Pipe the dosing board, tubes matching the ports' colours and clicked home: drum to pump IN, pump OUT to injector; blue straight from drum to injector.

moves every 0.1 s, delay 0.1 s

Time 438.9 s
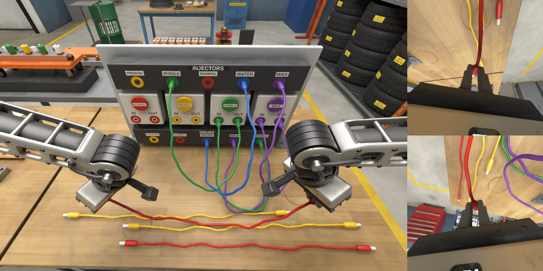C546 R560600294543590499457521588013e607535286 L438605298452587510455485412013e399527290 E500546

R451477490501490504500e458463534 L501479501498511501500
R450478494503488505500e456470528 L501479507499513501500
R449480498505486507500 L502480511499514500500
R451481502506485508500 L502482513499514500500
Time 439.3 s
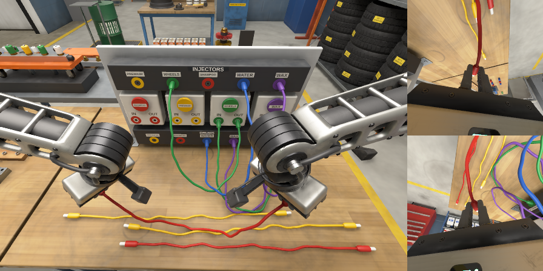C546 R542591291538592508444516581013e593524296 L439597300453587516442483420013e398522289 E500546

R453481505507484508500 L502482516500514500500e495485494
R456485508507484508500 L502485517500514499500e497487494
R458487510507484508500 L503487517501514499500
R460490513507484509500 L503489518501513499500
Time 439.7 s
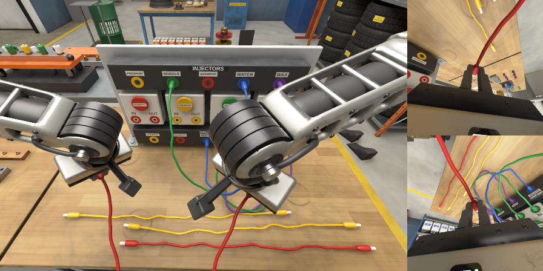C546 R522584293523594525425501567013e578520302 L440591307458587524426483434013e396517286 E500546

R463492516506484509500 L502490518501513499500
R465495520506484509500 L502492519501513499500
R467498523507484509500 L502495520502513499500
R470503528507484509500 L503498521502513499500
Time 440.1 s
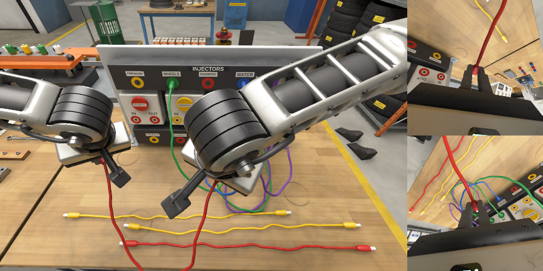C546 R505581301501592538412483544013e572519304 L441587316466587535414486452013e393515283 E500546

R474507533506484509500e510519500 L503500521502512498500
R479513540506485509500e514522498 L502504522502511498500
R483518545507485509500 L502507523502511498500e494505496
R488522548507487508500 L502510523502510497500e496505498
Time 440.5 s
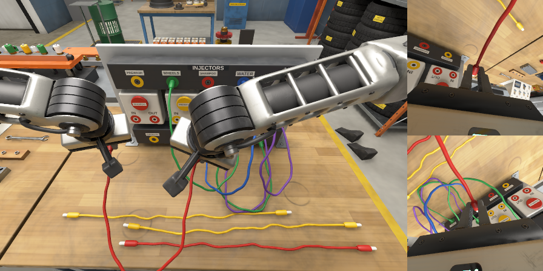C546 R495586318480587544407469520013e576526303 L442587325475587542406489467013e391516281 E500546

R492525548506488507500 L502512522503509497500e497505499
R493529547505490507500 L501514521503509497500e498508499
R492531545505491508500 L502513521502509497500
R490534540505493508500 L501513522502509497500
